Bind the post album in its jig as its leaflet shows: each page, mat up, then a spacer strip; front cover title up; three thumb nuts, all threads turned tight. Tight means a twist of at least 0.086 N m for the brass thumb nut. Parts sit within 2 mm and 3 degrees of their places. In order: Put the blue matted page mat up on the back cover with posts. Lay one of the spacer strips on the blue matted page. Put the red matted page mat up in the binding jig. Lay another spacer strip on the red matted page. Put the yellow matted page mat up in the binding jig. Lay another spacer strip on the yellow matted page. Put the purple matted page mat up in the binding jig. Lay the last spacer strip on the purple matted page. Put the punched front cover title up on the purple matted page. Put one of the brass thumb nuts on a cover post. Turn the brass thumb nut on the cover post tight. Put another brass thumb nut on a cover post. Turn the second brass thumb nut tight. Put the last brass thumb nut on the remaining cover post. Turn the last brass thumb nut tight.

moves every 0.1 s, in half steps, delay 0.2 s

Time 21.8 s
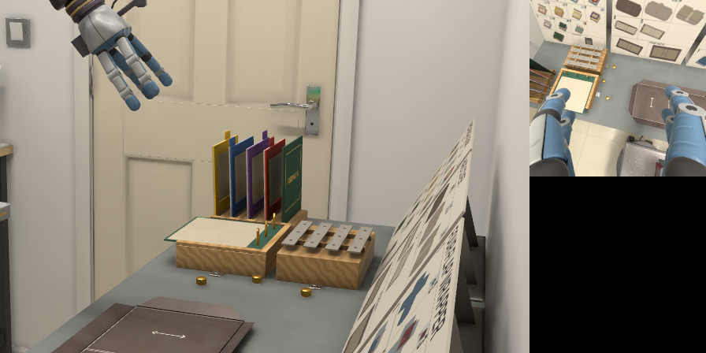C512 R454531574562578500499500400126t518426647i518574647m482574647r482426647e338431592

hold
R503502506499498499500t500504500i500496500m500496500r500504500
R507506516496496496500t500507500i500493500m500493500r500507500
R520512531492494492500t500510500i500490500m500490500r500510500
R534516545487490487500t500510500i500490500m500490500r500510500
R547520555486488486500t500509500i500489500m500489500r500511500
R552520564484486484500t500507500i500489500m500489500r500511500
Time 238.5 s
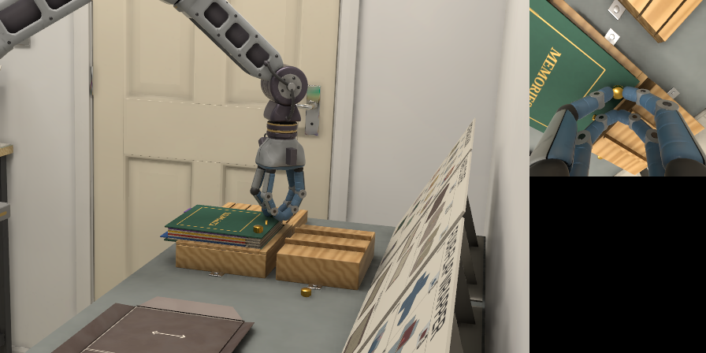C512 R510594635500600500592500540011t519487646i518514646m482505645r482495645e436477614

hold
hold
hold
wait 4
R499498499501514501500
R496498499501528501500
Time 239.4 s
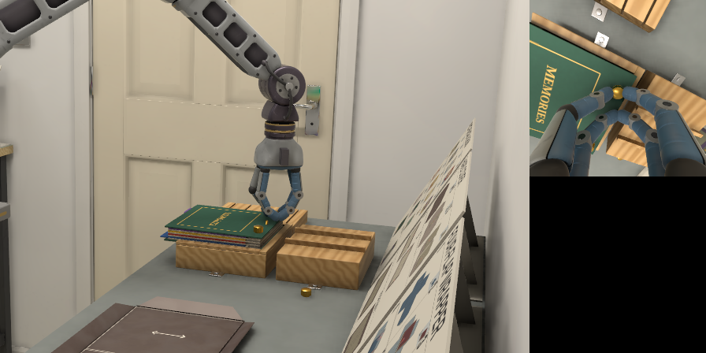C512 R509594635500600500598500522011t519487646i518514646m482505645r482495645e436476614

R494496500500534500500
R496496501500532500500
R497498500500520500500
hold
hold
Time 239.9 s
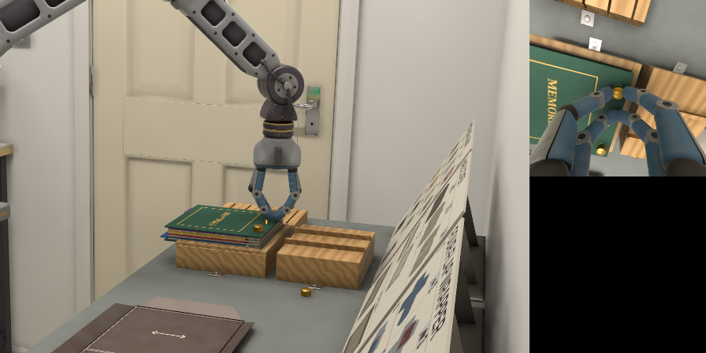C512 R508594635499600500600501500011t519487646i518514646m482505645r482495645e435476614

R499498501500512500500
R497498500500522500500
R496498501500526500500
R496498501500526500500
R497498500500516500500
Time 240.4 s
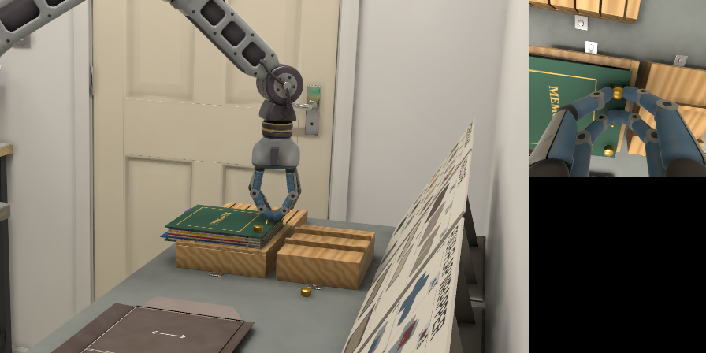C512 R507594635499600500600501491011t518487646i518514646m482505645r482495645e435475614

hold
hold
R499498501500512500500
R496498501500524500500
R496500501501526499500
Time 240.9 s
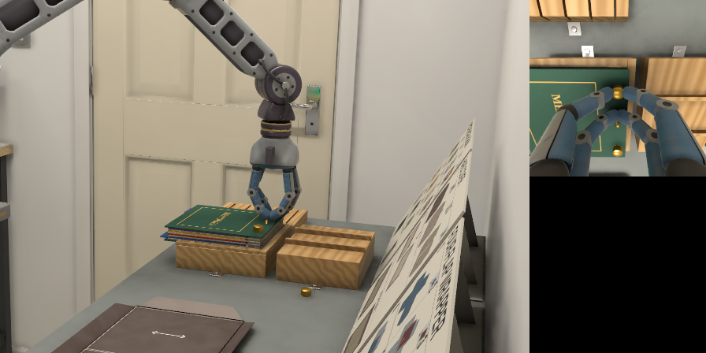C512 R507594635499600499597501477011t518487646i518514646m482505645r482495645e435475614

R496500501501524499500
R499498501500516500500
hold
hold
R499498501501512501500
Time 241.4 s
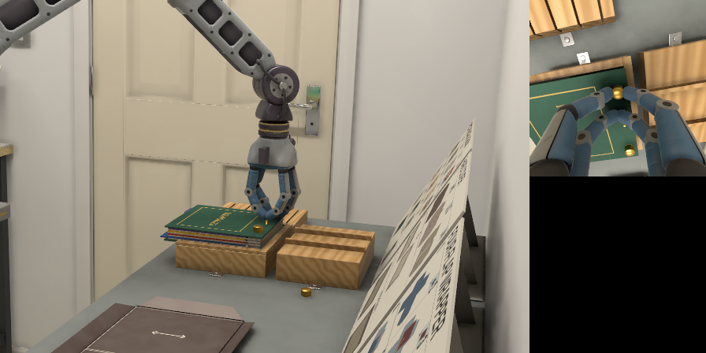C512 R506594635500600499591500459011t518487646i518514646m482505645r482495645e434474614

R496498501501524501500
R496498501500526500500
R497498503500524500500
R499498501500516500500
hold
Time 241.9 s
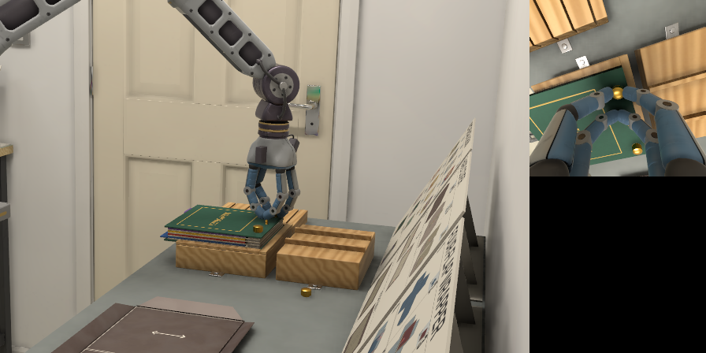C512 R505594635499600500585501447011t518487646i518514646m482505645r482495645e434474614

hold
R499498501501510499500
R499498501501518499500
R499498501500514500500
Ri499461475
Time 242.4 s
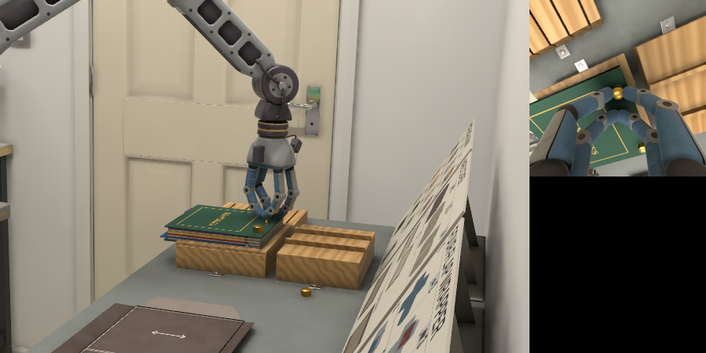C512 R505594636499600500579501439011t518487646i518514646m482505645r482495645e434474614

Ri499461475
Ri499461475
R500498500500502500500i499461475
R499498501500510500500i499461475
R499498501500516500500i498461475
R499498501500514500500i498461475
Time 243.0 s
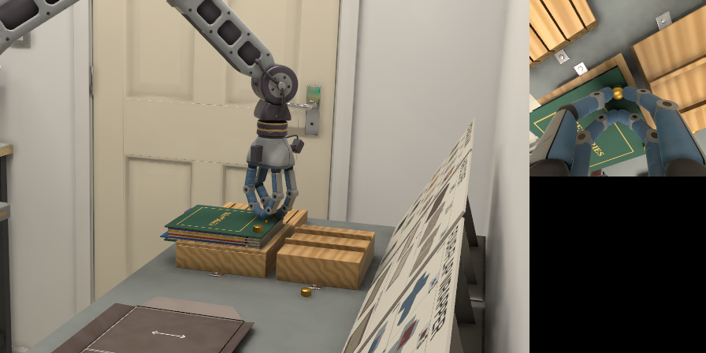C512 R505594636499600500575500434011t518487646i518514646m482505645r482495645e434474614

Ri498461475
Ri498461475
Ri498461475
Rt501522488i498469483m500472482r500529481
Rt500508497i499488496m500489495r500511495
Rt500499500i500500501m500500501r500500501
Ri500501500m500501500r500499500
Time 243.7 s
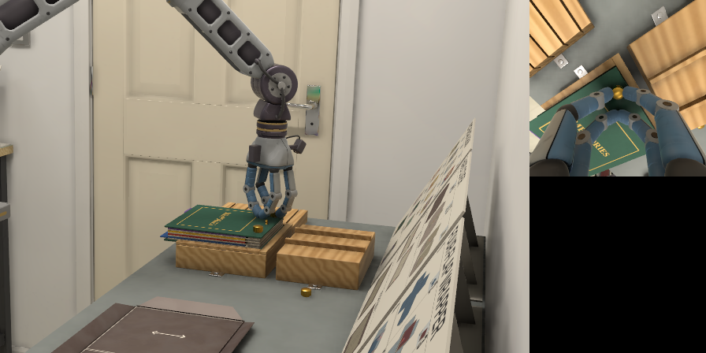C512 R505594636499600500570500429011t518487646i518514646m482505645r482495645e434474615

hold
Rt500500499i500500499m500500499r500500499
Rt500498499i500502499m500502499r500498499
Rt500494500i500505499m500507500r500493500
Rt501494500i500506499m500510500r500490500
Rt501496501i500503500m500510501r500490501
Rt500500501i500500501
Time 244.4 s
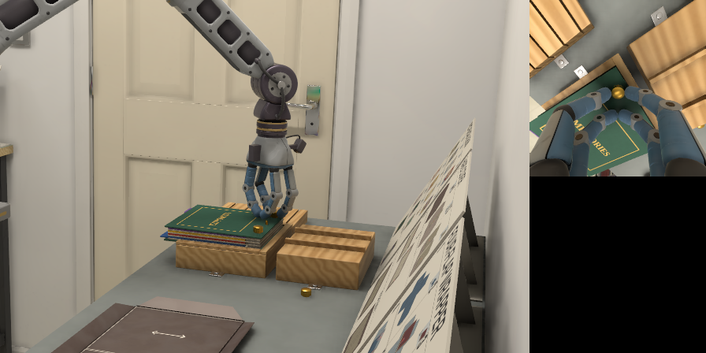C512 R505594636499600500570500428019t518483646i518518646m482509645r482491645e434474614

Ri500498501
Rt500502500i500497501
Ri500498500
hold
hold
hold
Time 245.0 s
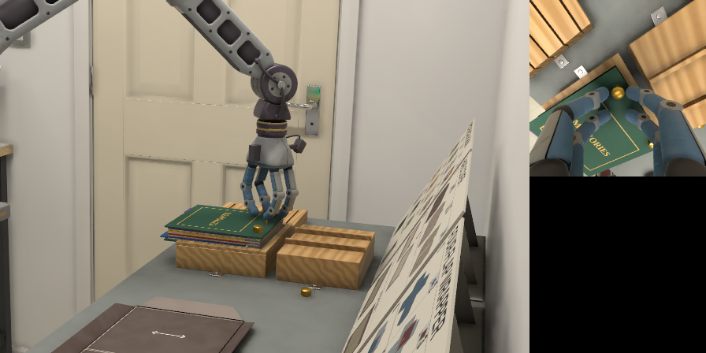C512 R505594636499600500570500428022t519481647i518519647m482518646r482482646e434474614

hold
R500502500
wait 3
R500494500
R501488496500498500500
R504476484501494499500
R510470467501490499500
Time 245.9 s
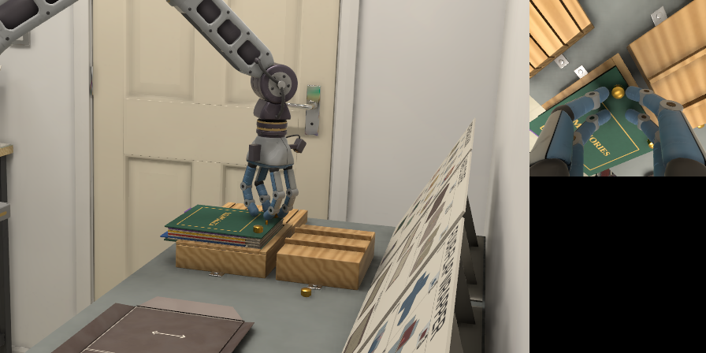C512 R505593636499600500570500428022t519481647i518519647m482518646r482482646e434474614

R516470439500482497500
R524478414499476499500
R530486394500472500500
R533498385500470500500
R534500378499468499500
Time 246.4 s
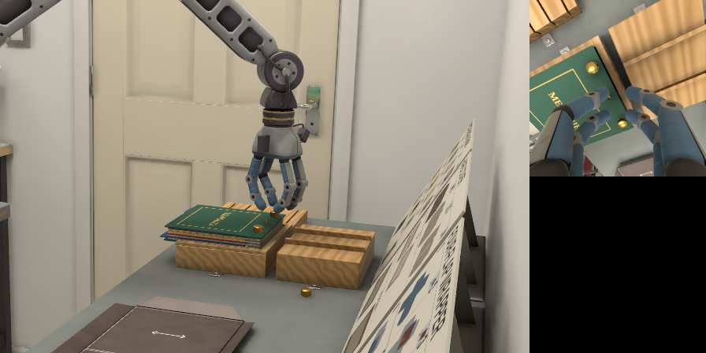C512 R508586623501600500579500438022t519481647i518519647m482518646r482481646e433470607

R536500380499468496500
R533504383499468496500
R531514390497466497500
R524536408497466500500
R518552428499468501500
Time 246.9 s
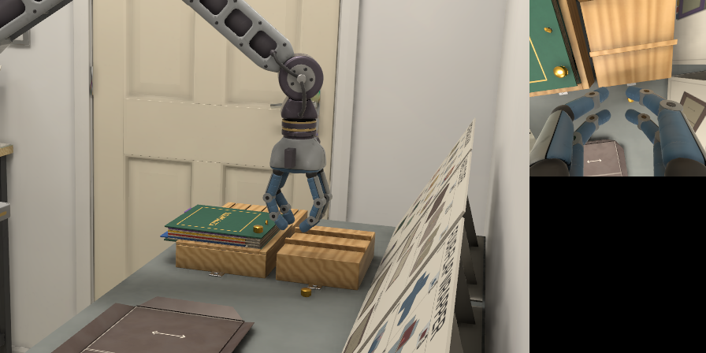C512 R518587589502600500594498467022t519481647i518519647m482518646r482481646e437473590

R510564453499474504500
R504564473499480504500
R501548487
R501528493
R501512499
